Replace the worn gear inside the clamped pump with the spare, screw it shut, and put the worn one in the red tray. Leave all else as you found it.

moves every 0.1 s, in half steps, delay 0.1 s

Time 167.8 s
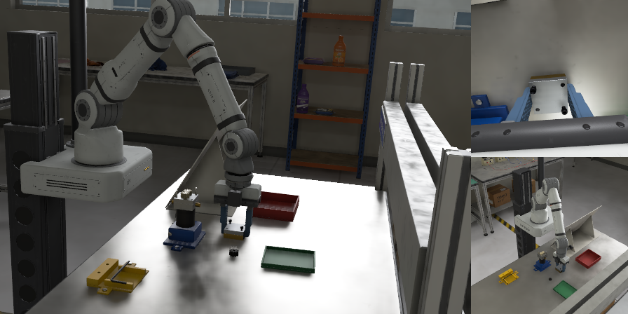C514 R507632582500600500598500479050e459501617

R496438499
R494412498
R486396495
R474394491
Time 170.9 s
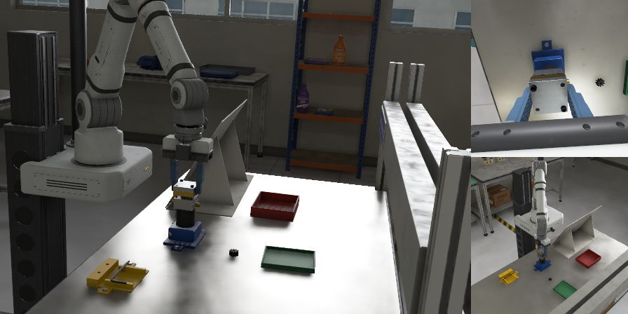C514 R476602570500600500598500479050e431481624

R500506500
R500504500
hold
hold
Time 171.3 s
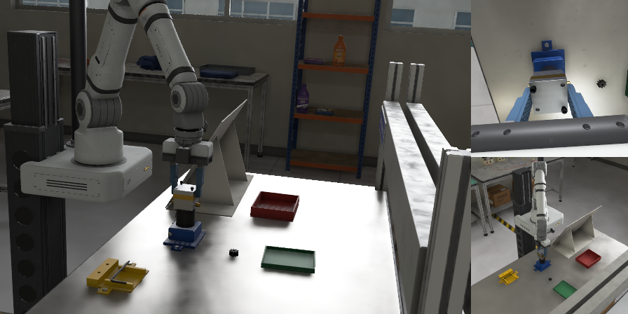C514 R476604571500600500598500479050e431482623

R500502500498500499510
hold
hold
hold
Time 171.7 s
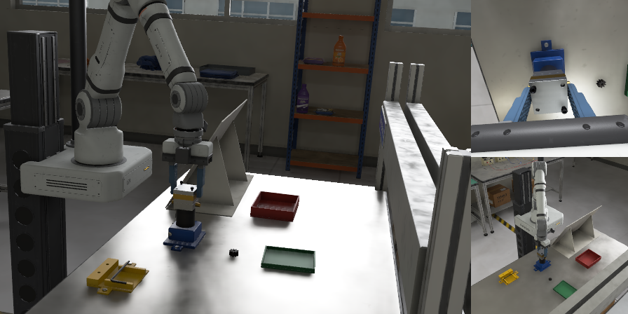C514 R476604570500600500598500479058e431482623

R499496502
R499486502
R500474500
R500464500
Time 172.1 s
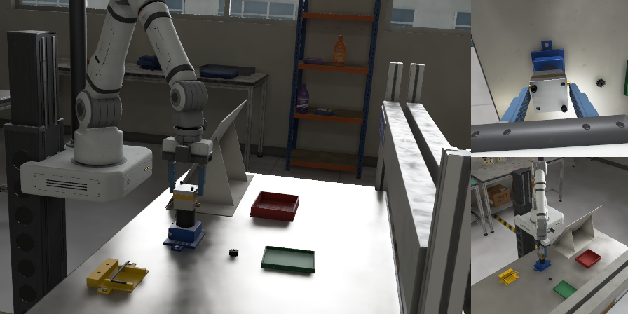C514 R476603571500600500598500479060e431481624

R498464499500496500500
R498474499500484500500
R499486502502470501500
R499492502500464503500
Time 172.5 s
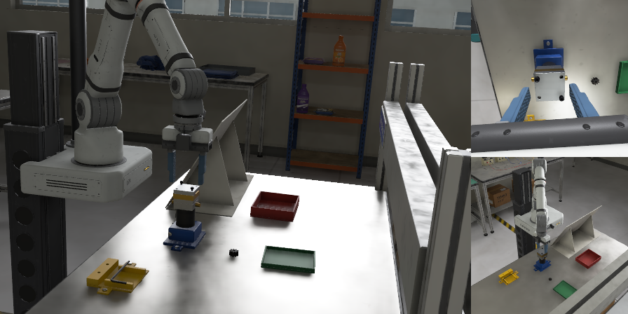C514 R476596571501600500599499488060e428479627

R499492502499462502500
R499492502500462500500
R499494502500462500500
R499494502500462500500
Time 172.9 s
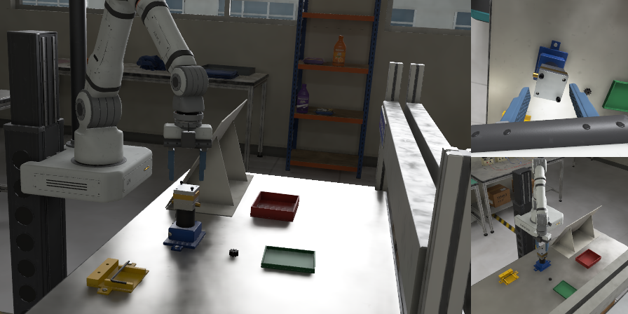C514 R475594571500600500599500516060e428479628

R498494503500462500500
R497496505500462500500
R497496505500462500500
R497496505500464500500
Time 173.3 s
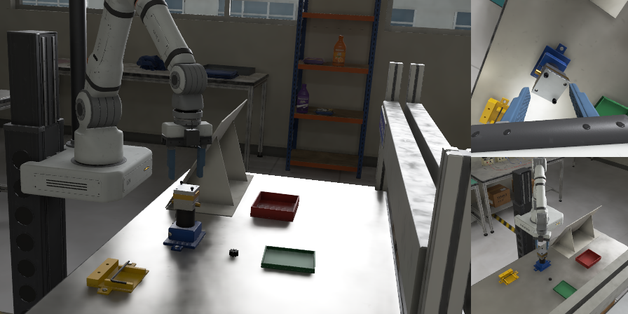C514 R475593572500600500590500544060e427478629

R495498507500464500500
R495500507500462500500
R495498507500462500500
R495498507500462500500
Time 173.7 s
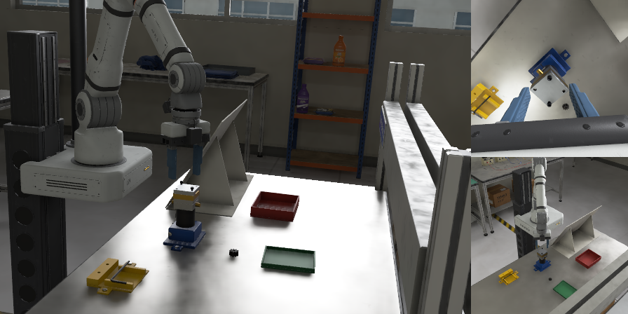C514 R474593573500600500573500568060e426478630

R495500507500462500500
R495502507500462500500
R495502507499462502500
R497502505499464502500
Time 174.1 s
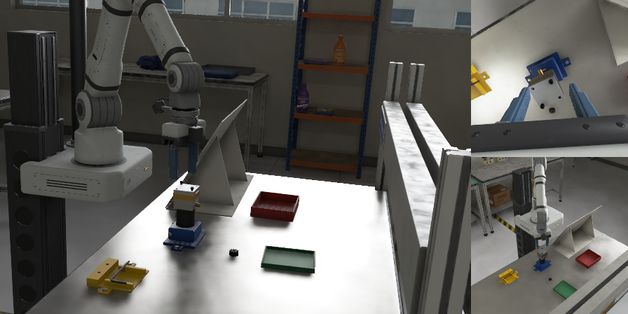C514 R473593574500600500551500586060e425477631

R498502503500464500500
R498504503500462500500
R498504503500462500500
R498504503500462500500
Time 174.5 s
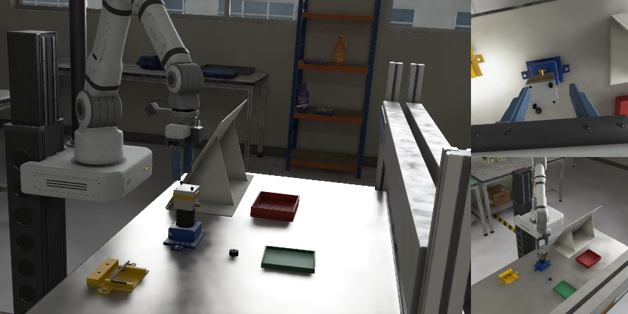C514 R472594575500600500524500597060e425477631

R499506502500462500500
R499506502500462500500
R499508502500464500500
R499508502500464500500
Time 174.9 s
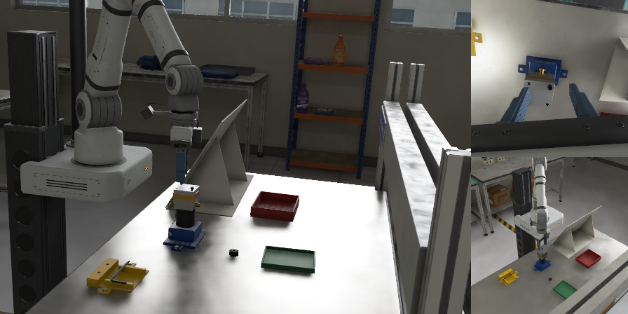C514 R472595576500600500495500600060e425477631

R499508502500468500500
R500510500500482500500
R500512500
R500510500
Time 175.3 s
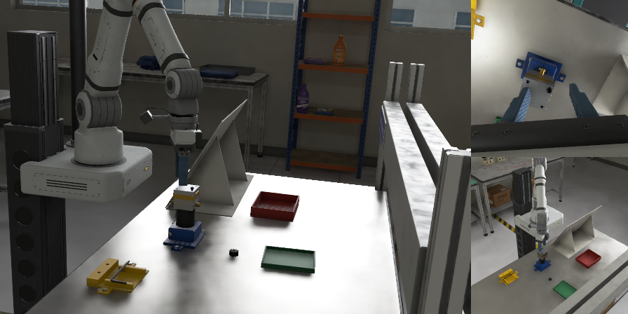C514 R472597576500600500477500597060e426478630

hold
hold
R500498500500500500460
R500498500500500500460
R500500500500500500460
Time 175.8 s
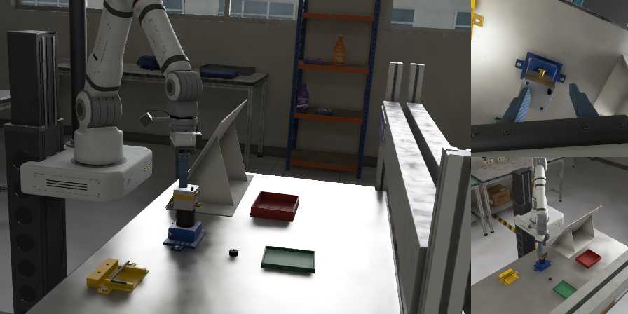C514 R472598576500600500477500597059e426478630

R500500500500500500460
R500500500500500500460
R500500500500500500463
hold
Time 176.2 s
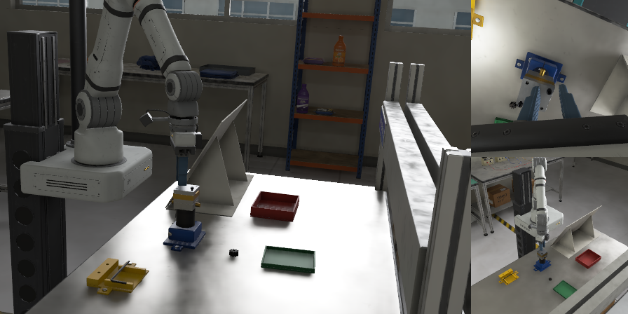C514 R472598576500600500477500597024e426478630

hold
hold
hold
hold
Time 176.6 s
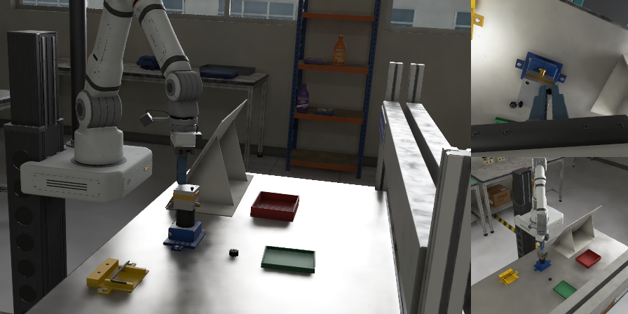C514 R472598576500600500477500597007e426478629

R500498500500528500500
R500500500500570500500
R500500500500598500500
R500500500500606500500
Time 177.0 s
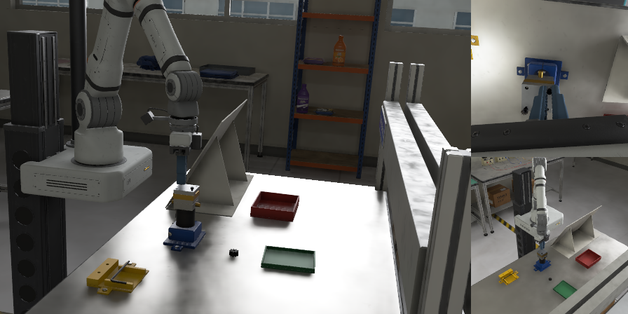C514 R472598576500600500512500599007e426478630

R500500500501606498500
R500500500501606498500
R500500500501606498500
R500500500500606500500
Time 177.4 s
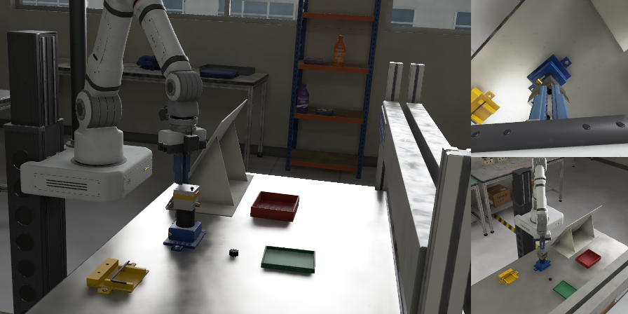C514 R472598576500600500580500560007e426478630

R500500500500606500500
R500500500501608498500
R500500500501608498500
R500500500501606498500
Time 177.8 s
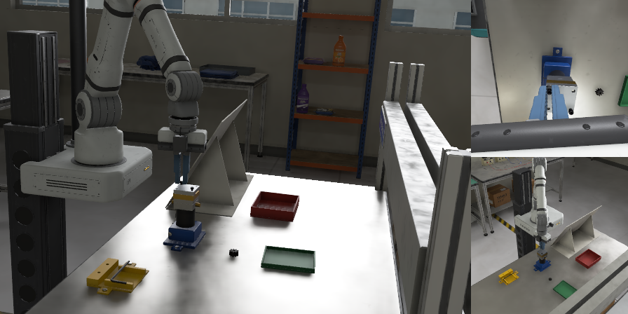C514 R472598576500600500599500484007e426478629

R500500500500606500500
R500500500500606500500
R500500500501606498500
R500500500501606498500
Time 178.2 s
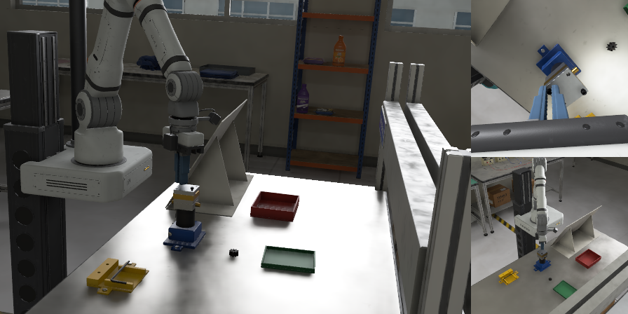C514 R472598576500600500557500418007e427478629

R500500500500606500500
R500500500500606500500
R500500500500608500500
R500500500500606500500
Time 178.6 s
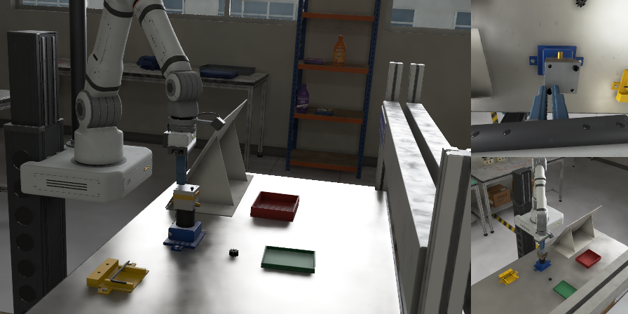C514 R472599576500600500480500402007e426478629

R500500500500578500500
R500500500500536500500
hold
hold
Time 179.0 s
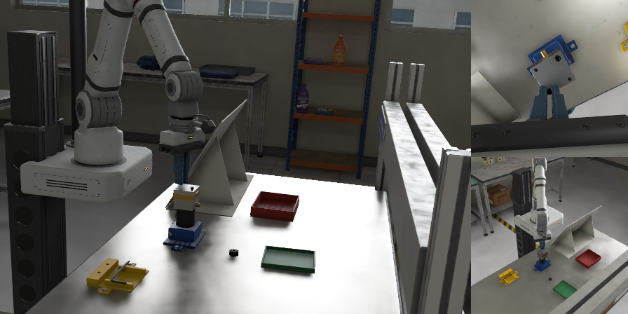C514 R472599576500600500439500421007e426478629

R500500500500500500510
R500500500500500500507
hold
hold
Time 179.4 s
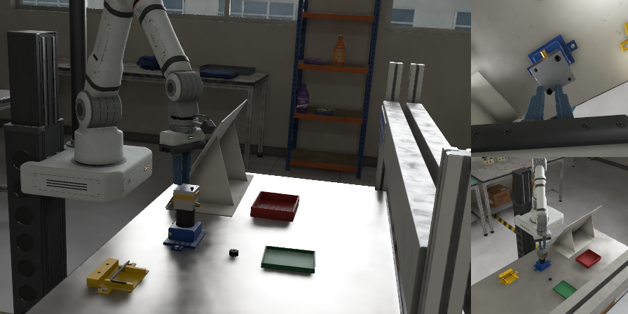C514 R472599576500600500439500421017e426478629

R500500500500490500500
R500500500500452500500
R500500500500414500500
R500500500500400500500
